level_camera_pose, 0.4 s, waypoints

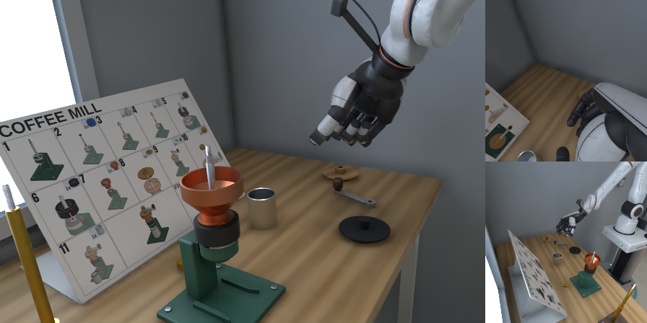R 119 239 705, -63 77 -1, 31 27 91, 24, tips 23 35 154, 24 99 156, 9 62 106, -14 57 94, -31 56 85. Base. Camera 1168, -3 35 94, 100 8 0
R530560426437577499531527591024t500500500i500500500m500500500r500500500l500500500 B500500500

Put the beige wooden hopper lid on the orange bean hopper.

R542572445450582528569518570024i500499500
